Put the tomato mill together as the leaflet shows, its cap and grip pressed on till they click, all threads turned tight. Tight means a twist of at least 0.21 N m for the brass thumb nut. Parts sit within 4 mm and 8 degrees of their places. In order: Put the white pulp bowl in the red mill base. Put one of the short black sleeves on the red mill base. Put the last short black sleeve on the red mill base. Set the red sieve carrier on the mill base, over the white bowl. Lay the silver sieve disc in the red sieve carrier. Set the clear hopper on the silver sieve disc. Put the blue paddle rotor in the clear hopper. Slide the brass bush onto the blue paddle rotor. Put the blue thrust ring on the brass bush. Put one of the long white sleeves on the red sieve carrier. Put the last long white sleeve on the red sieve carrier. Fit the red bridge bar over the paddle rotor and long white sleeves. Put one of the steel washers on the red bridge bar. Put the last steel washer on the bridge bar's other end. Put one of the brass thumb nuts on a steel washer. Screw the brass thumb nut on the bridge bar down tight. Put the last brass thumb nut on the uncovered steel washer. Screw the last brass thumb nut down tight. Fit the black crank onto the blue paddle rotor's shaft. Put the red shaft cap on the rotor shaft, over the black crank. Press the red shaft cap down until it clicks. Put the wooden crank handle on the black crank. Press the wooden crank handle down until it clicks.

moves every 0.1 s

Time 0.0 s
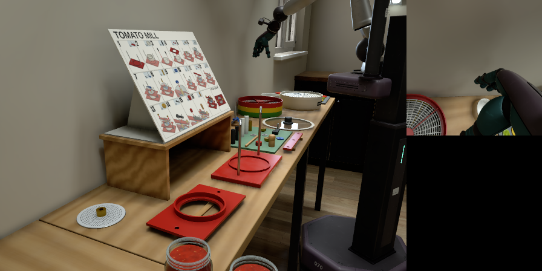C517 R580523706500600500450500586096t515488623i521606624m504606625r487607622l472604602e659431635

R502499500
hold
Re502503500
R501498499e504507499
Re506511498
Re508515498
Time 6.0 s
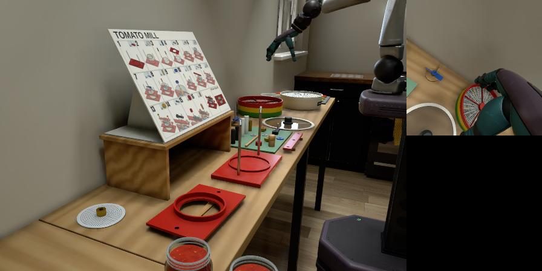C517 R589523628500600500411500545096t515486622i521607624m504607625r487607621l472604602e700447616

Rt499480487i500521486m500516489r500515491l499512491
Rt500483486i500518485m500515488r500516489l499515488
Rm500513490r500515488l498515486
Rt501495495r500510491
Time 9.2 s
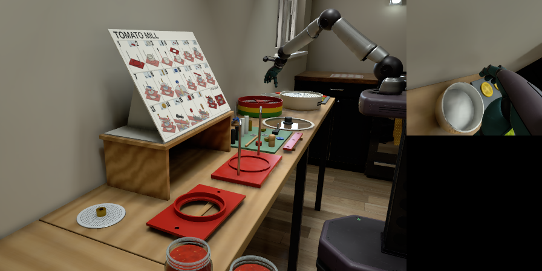C517 R606572758499600505480495598096t515471613i521622613m504623615r487624611l472617593e650481658

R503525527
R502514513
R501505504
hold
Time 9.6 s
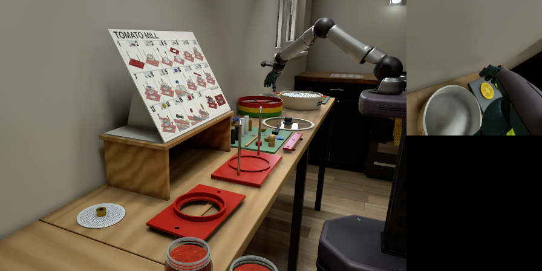C517 R607578766499600505484495599096t515471613i521622613m504623615r487624611l472617592e648489664

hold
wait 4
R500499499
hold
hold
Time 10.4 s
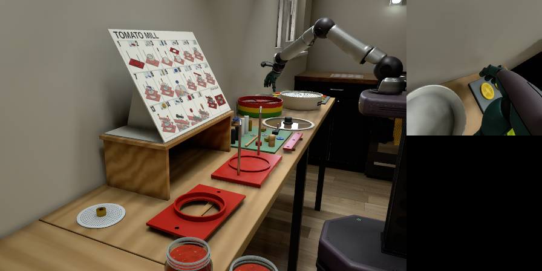C517 R606578765499600505484495599096t515471613i521622613m504623615r487624611l471617592e648489664

R490497487500502500500
R479496476500504501500
R471497469500506500500
R473499471500505500500
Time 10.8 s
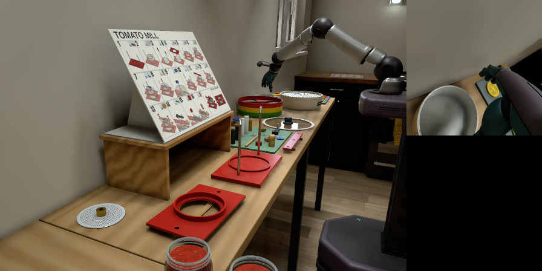C517 R600578758499600505489495599096t515471613i521622613m504623615r487624611l471617592e643489658

R482500481500504500500
hold
hold
hold
hold
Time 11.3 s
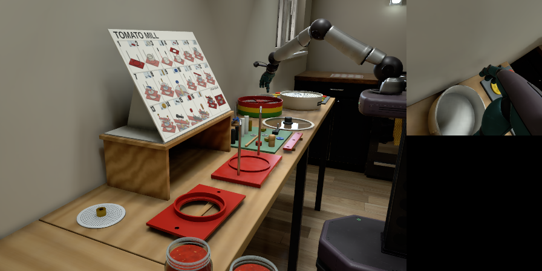C517 R596578755499600505491495599096t515471613i521622613m504623615r487624611l471618592e640490654

hold
R501511500
R501522500
R501529500
R500526500501499500500
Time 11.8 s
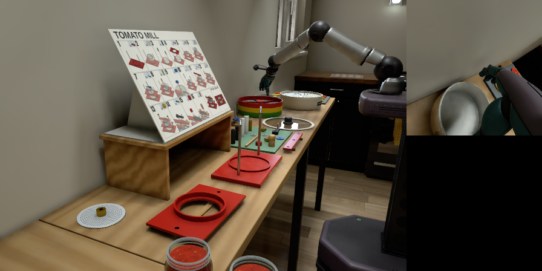C517 R596584755499600505491495599096t515471613i521622613m504623615r487624611l471618592e639494655

R501517500
hold
hold
hold
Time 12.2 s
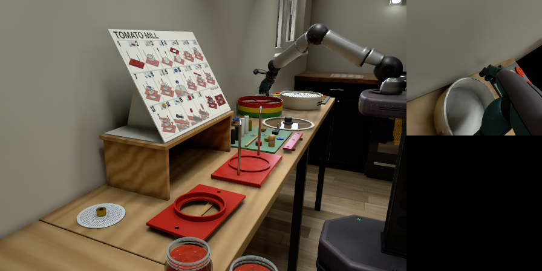C517 R596588755499600506490494599096t515471613i521622613m504623615r487624611l471618591e637496655

Rt500503502i500494504m500494504r500494504l501494505
Rt500509506i500488508m500488508r500488508l501488509
Rt500510506i500489508m500488508r500488508l500489508
Rt500508505i500490507r500490507
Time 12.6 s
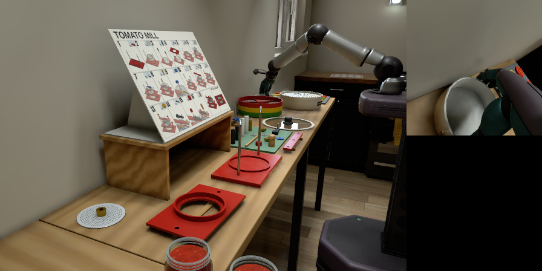C517 R596588755499600506490494599096t515478618i521612621m504613622r488612619l473604603e637496655

Rt500498499i500494503m500498501r500496503
Rt500496497i500497501r500495502l499501499
Rt500502500i500496501m500498500
Rt500508502i500498500m500497500
Rt500502501i500498500m500499500
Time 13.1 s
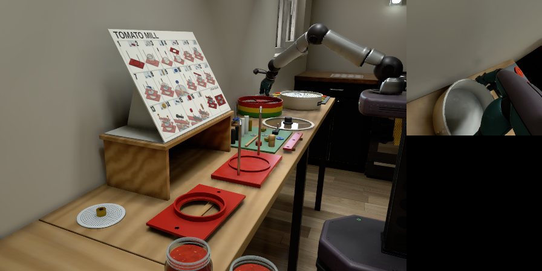C517 R596588755499600506490494599096t515478617i521609623m504610623r488606621l472601604e637496655

Ri500497500
R501498498t499500500i500496501m500499500
R502483496t500502500
R502465492499499500500t500503501i500497500
R504447485499494500500t501507503i500497501m500497502r500497500l500501499
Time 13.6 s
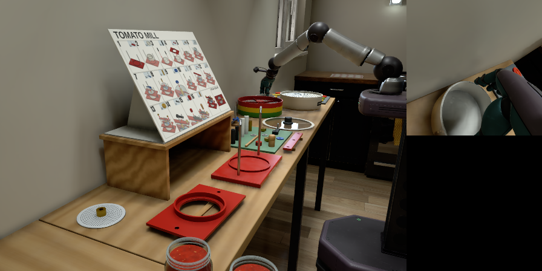C517 R596583754499600506490494599096t515478617i521603625m504609623r488606621l472601604e639493654

R506439478500488500500i500499500m500496502r500502500l499505497
R509438471500484500500t500505503
R509448472500485500500t499499501i500507498m500500501
R506468481500490499500t500501502
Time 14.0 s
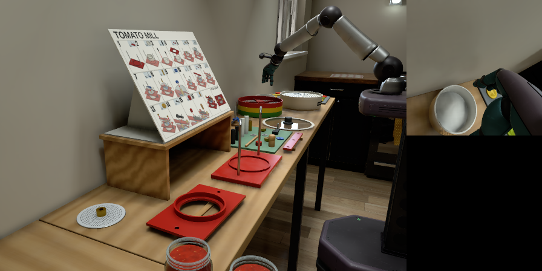C517 R598563746498600506475494597096t515483620i521600626m504606625r487608621l472603603e650475648

Rt500500501
Rt500500499i500503499
Rt500504502
Rt503504502l500502499
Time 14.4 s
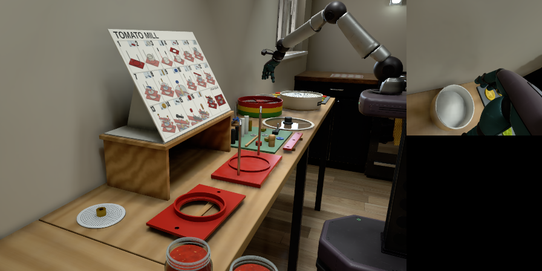C517 R599560744499600506471494596096t515483621i521606624m504607625r487608621l472603603e652472647

hold
R501503502500501500500t499497498i500507496m500507496r500506496l500507495
R500514508500504500500t498487493i500513491m500514490r500510493l500511491
R499526515500508500500t500484491m500514490
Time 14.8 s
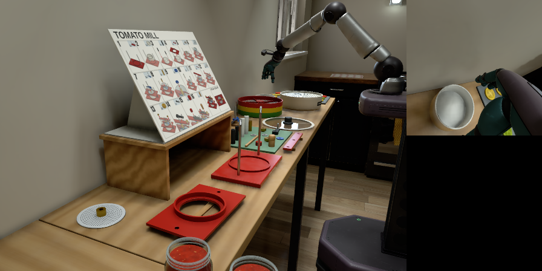C517 R599561745499600506472494596096t516482620i521612621m504614621r487613618l473608599e651473647

R498536520500511500500t499489493i500510492r500510493
R497539522500512501500m500504498
R496536520500511501500l499504496
R496528516500508501500
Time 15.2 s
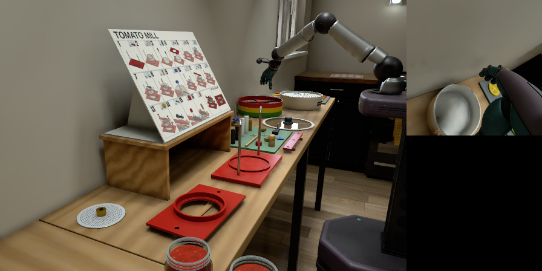C517 R597574752500600505485495599096t515471614i521622614m504623615r487623611l473613596e643485652

R497516509l499504496
Rl499504496
hold
Rl499504496
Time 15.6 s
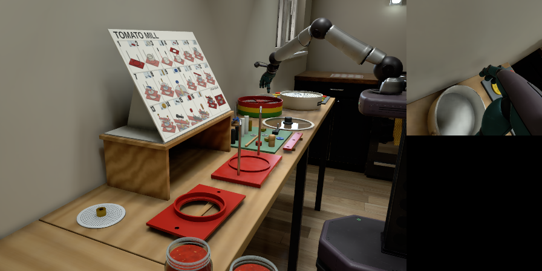C517 R596578754499600505489495599096t515471613i521622614m504623615r487623611l472614595e640490653

hold
Rl499504496
R501508499
R501519499l499504496
R501527499
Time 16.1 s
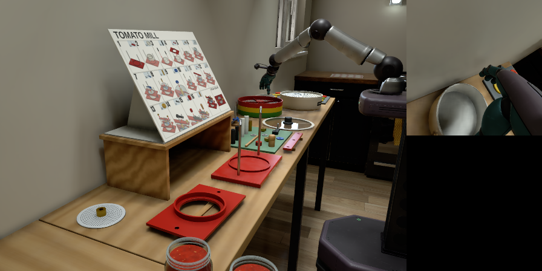C517 R596582754499600505489495599096t515471613i521622614m504623615r487623611l472617593e640491654

R501527500500501500500
R501518500
R501510500
R501502500500500500500
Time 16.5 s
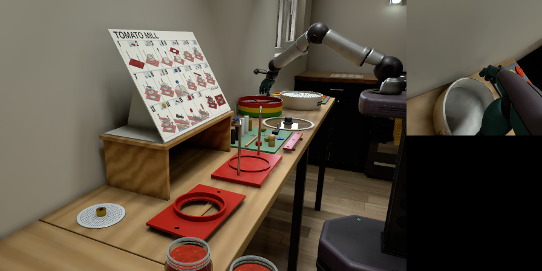C517 R596588754500600505490495599096t515471613i521622614m504623615r487623611l472617592e638495654

hold
hold
Rt500504503i500492506m500491506r500492506l500491507
Rt500512507i500488508m500488508r500488508l500488509
Ri500487508m500488508r500488508l500492506
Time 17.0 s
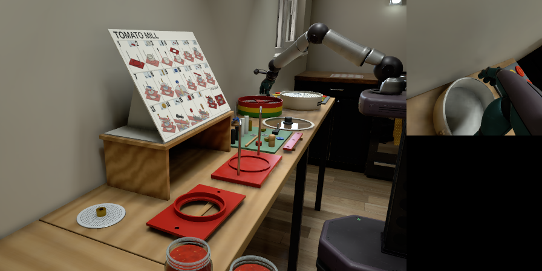C517 R597588754500600505490495599096t515476617i521616619m504616620r487617616l472608600e638495655

Ri500494503m500495503r500495503l500498502
Rt500497498i500499501m500499500r500494503l499500500
Rt500498498i500497501m500498500
Rt500503500i500494502m500497500
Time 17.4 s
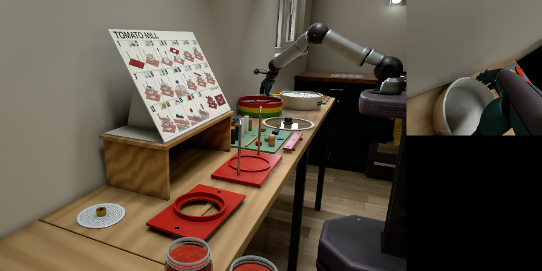C517 R597588754500600505490495599096t515477617i521611621m504612622r488608621l472604602e638495655

R501500499t500508503i500493502m500496501
hold
Rt500509503i500491503m500494502r500497500l500498501
Ri500490504m500493502
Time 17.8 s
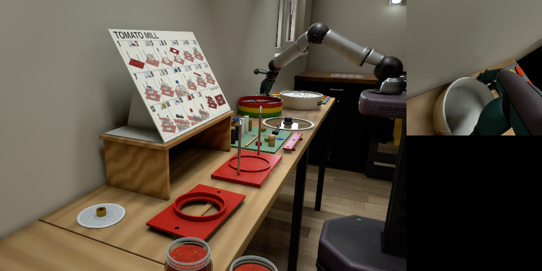C517 R597588754500600505490495599096t515481619i521610622m504611623r488606621l472604603e638495655

Ri500488505m500491503r500497501
Rr500497501
hold
hold
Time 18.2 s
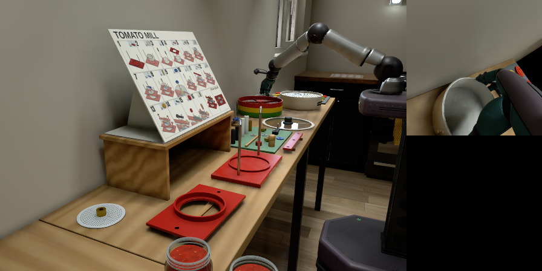C517 R596588754499600506490494599096t516481619i521610622m504610624r487605622l472602603e638495654

R501500499t497508502m500493501
R501499499
R501498499
R501496500
R501493500
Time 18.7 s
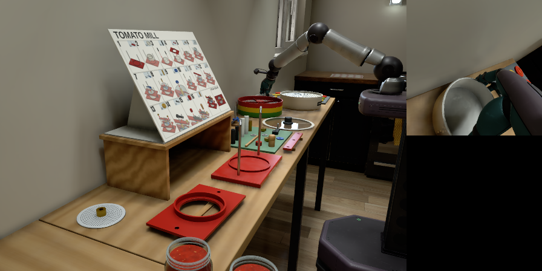C517 R597587754500600505490495599096t516481619i521610623m504610624r487605622l472602603e638495654

R501491500
R501489500t496507502m501493501r501498500
R501489500
R501491500
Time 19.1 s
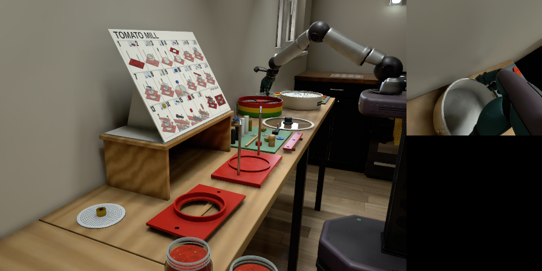C517 R597584754500600505490495599096t514481619i522609623m504610624r488605621l472602603e639493654

hold
hold
Rt499508502m500493501r500497501
hold
hold
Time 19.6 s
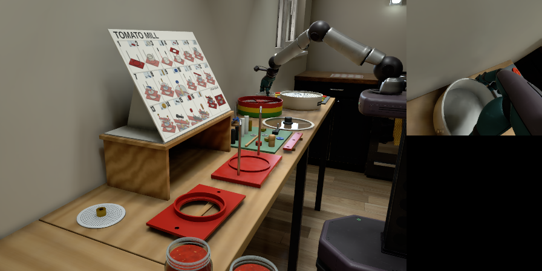C517 R597584754500600505490495599096t514481619i522610623m504610624r488605621l472602603e639493654

R501481497
R502464493500498500500
R505447486500493500500
R508442477500488501500t499507502i498488504r501497501
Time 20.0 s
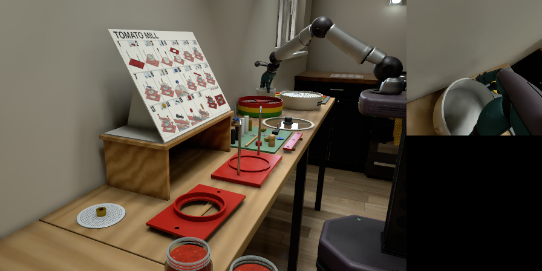C517 R597575752500600505487495599096t515481619i522610623m504610624r487605622l472602603e642486652

R513443469500484501500
R518447463499482501500
R526456457499480501500
R532465453499480501500
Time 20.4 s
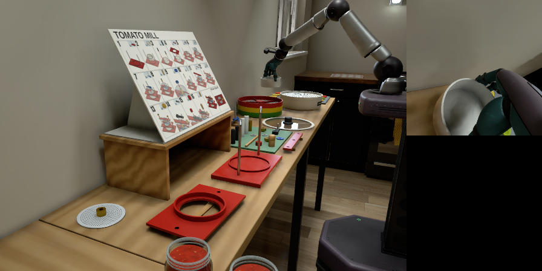C517 R602557741497600505468495594096t515480619i521609623m504609624r488604622l472602603e657467645

R537475449499479501500
R539482448499479501500
R541489447499479501500
R541494447499479501500
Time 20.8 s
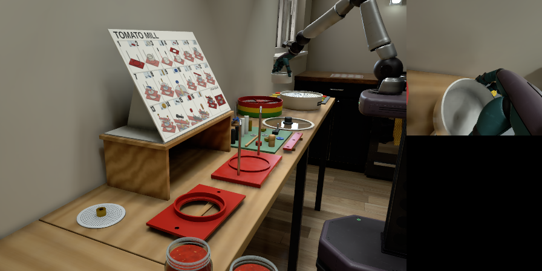C517 R615550723495600503445495584096t515480619i521609623m504609624r488604622l472602603e680453640

R541500446498479501500
R541504447498479501500
R541509447498479500500
R541511448498479500500
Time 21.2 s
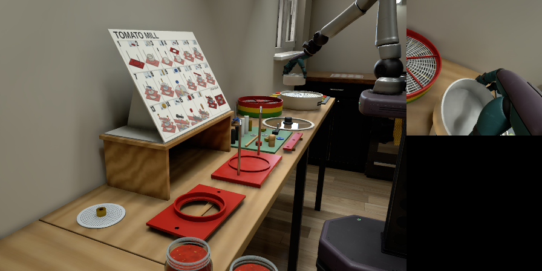C517 R629551705494600500426495568096t515480619i521609623m504609624r488604622l472602603e700448634

R540513448498479500500
R539512450498481501500
R533509457498485501500t498506502m500494501
R527505465499490501500
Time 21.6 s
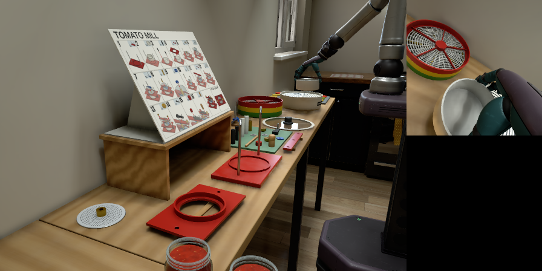C517 R642555687494600498413496549096t515480619i521609623m504609624r488604622l472602603e707446623

R517502478499495501500
hold
hold
hold
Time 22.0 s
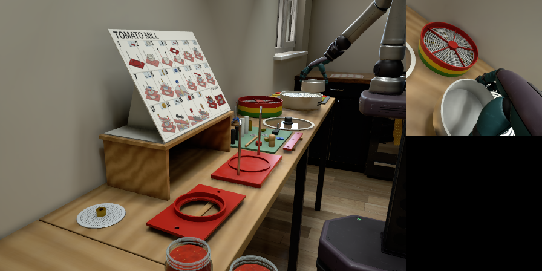C517 R646556682493600497411495545096t515479619i521608623m504609624r488604622l472602603e707446617

hold
hold
hold
R501500501
hold
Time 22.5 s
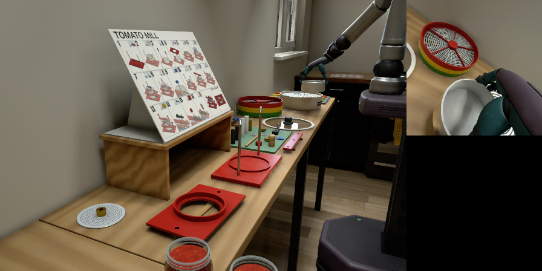C517 R646556682493600497411496545096t515479619i521608623m504609624r488604622l472602603e707446618

hold
hold
Rt499507501i500490503m500496500
hold
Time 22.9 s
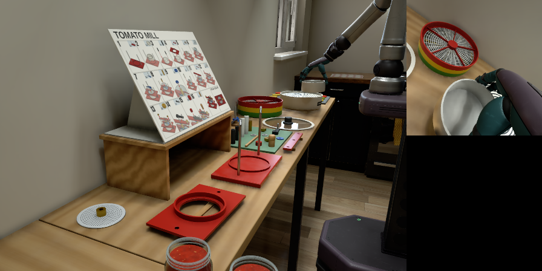C517 R646556682493600497411496546096t515479618i521608623m504609624r488604622l472602603e707446618

hold
B500501500
B499505500
B499510500
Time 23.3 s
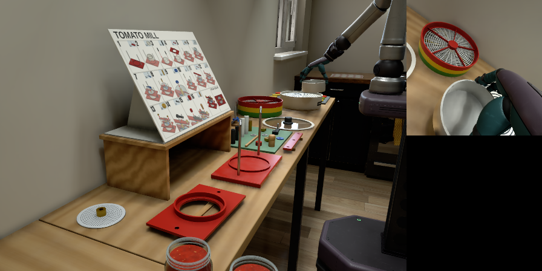C517 R646556681493600497411496546096t515479618i521607624m504608624r488603622l472602603e707446617

B498516500
B498521500
B497526500
Ri499493502r500499500 B496531500
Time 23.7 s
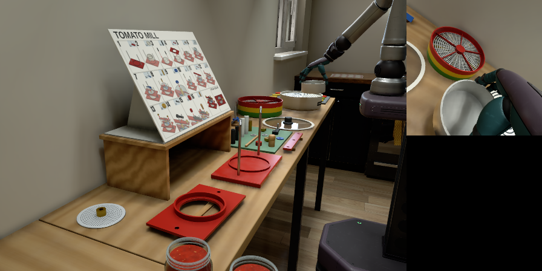C517 R642556672493600497411496546096t515479618i521607624m504608624r488603622l472602603e704446609

B495536499
B495541499
B495545500
B494549500
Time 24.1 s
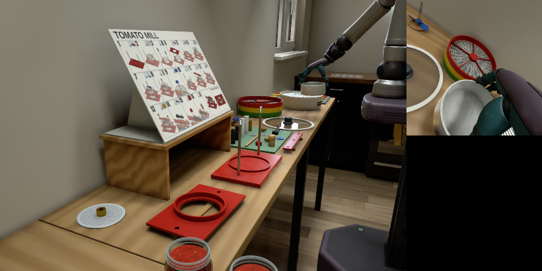C517 R636556655493600497411496546096t515479618i521607624m504608624r488603622l472602603e698446593

B494553499
B493557499
B493560500
B492563500
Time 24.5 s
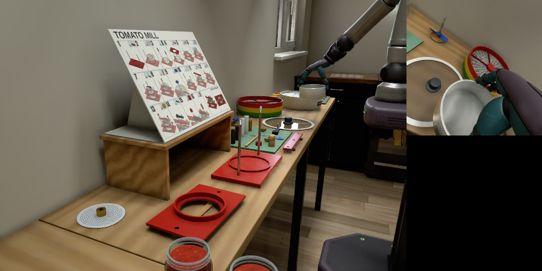C517 R628556632493600497411496546096t515479618i521607624m504608624r488603622l472602603e690446571

B492566499
B492569499
Rt499508503r500498501 B492571499
B492572500
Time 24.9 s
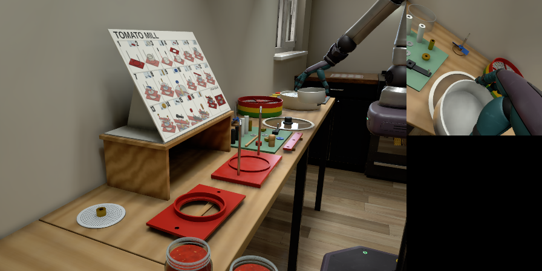C517 R617556604493600497411496546096t515479618i521607624m504608624r487603622l472602603e680446543

B491573500
Rr501499500 B491575499
B491576499
B491575499
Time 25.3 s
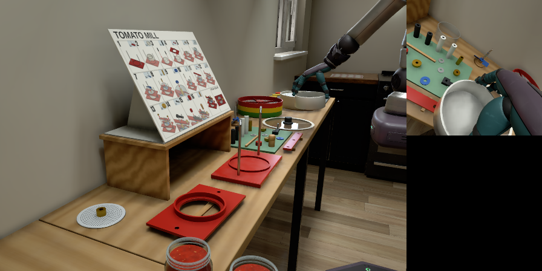C517 R606556573493600497411496546096t515479618i521607624m504608624r488603622l472602603e669446513

B491575500
B491574499
B491574499
B491572499
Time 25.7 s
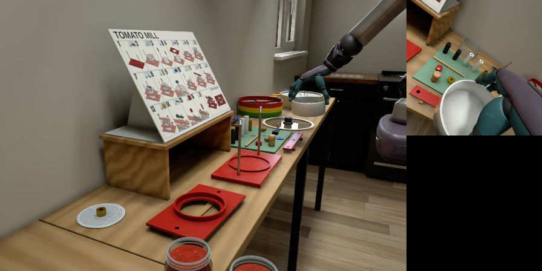C517 R595556544493600497412496546096t515479618i521607624m504608624r488603622l472602603e658446483

B492570500
B492568500
B492566499
B492563499
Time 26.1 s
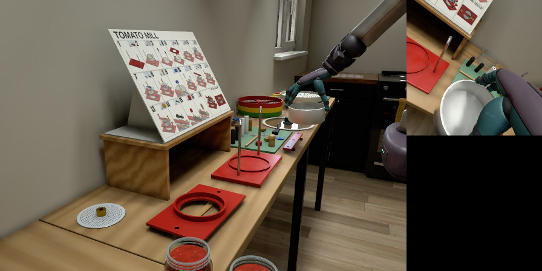C517 R585556516493600497412496547096t515479618i521607624m504608624r488603622l472602603e647446455

B493560500
B494557500
B494553499
B494549499
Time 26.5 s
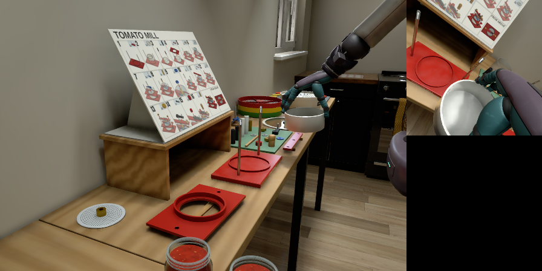C517 R577556494493600497412496547096t515479618i521607624m504608624r488603622l472602603e639446432

B494544500
B495540500
B496535500
B497531500
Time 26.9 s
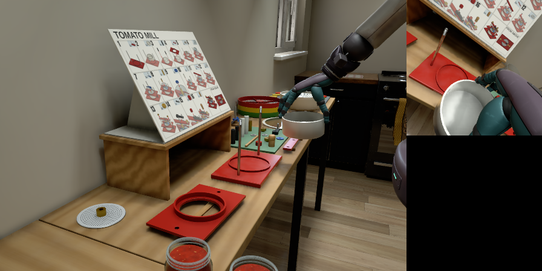C517 R571556478493600497412496547096t515479618i521607624m504608624r488603622l472602603e632446415

B497526500
B497521499
Rt498509503i499494502m501496501 B498515499
B499509500
